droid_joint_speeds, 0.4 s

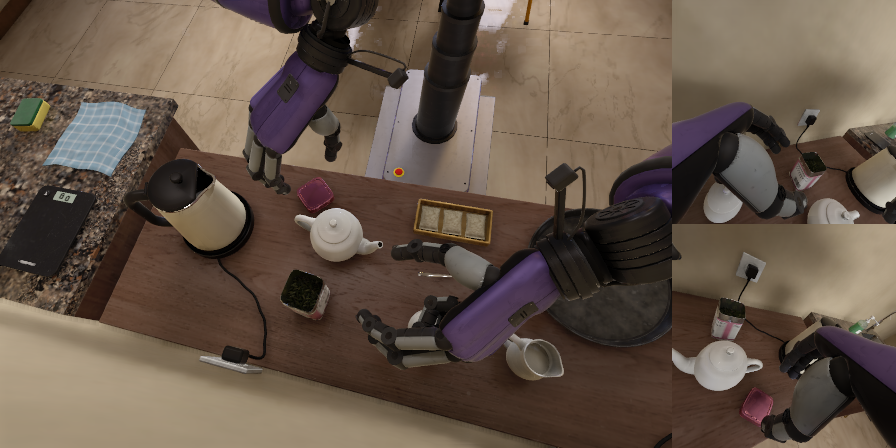R joints 104 40 -95 116 64 -105 116, 730 -289 140, 0 0 -100, 73 -69 0, 99, tips 26 20 218, 37 145 220, 7 145 220, -22 145 213, -48 149 191. L joints 78 21 -65 69 91 -44 43, 963 -66 193, -20 -80 -57, -98 21 4, 99, tips 26 -19 217, 41 -145 219, 11 -145 219, -17 -70 115, -37 -68 104. Torso joints 410. Camera 1094 -63 787, -35 -18 -92, -23 97 -11

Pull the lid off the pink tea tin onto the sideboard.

done
